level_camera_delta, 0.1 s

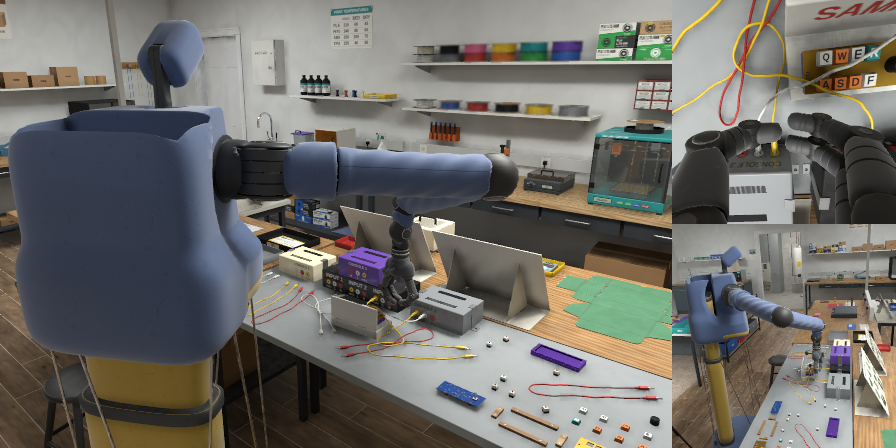R 205 801 1641, 0 100 1, -68 0 73, 5, tips 0 -14 159, 15 13 160, -15 13 160. Base. Camera 890, 0 30 95, 100 1 0

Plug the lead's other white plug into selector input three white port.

R462498539500504500495t500503500i500495500m500495500
